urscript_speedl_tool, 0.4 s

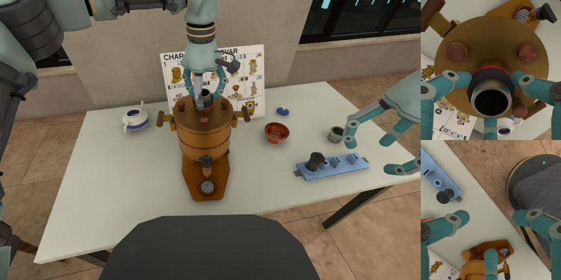R 301 263 216, 0 100 0, -83 0 -56, 60, tips 0 -38 147, 33 19 146, -33 19 146. L -20 301 431, 0 100 0, -17 0 -98, 54, tips 0 35 146, 30 -17 147, -30 -18 147. Base. Camera 571, 0 74 67, 100 0 0

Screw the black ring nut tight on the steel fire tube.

speedl(in_tool([0.001, 0.000, 0.000, 0.00, 0.00, 0.00]), a=5) # right
rq_move(147) # right
set_thumb([0.000, 0.000, 0.000]) # right
set_index([0.000, 0.000, 0.000]) # right
set_middle([0.000, 0.000, 0.000]) # right
speedl(in_tool([0.000, 0.001, 0.001, 0.00, 0.00, -1.99]), a=5) # left
rq_move(138) # left
set_thumb([0.000, 0.020, 0.001]) # left
set_index([0.019, -0.009, 0.000]) # left
set_middle([-0.017, -0.007, 0.001]) # left
set_base([0.000, 0.000, 0.000])
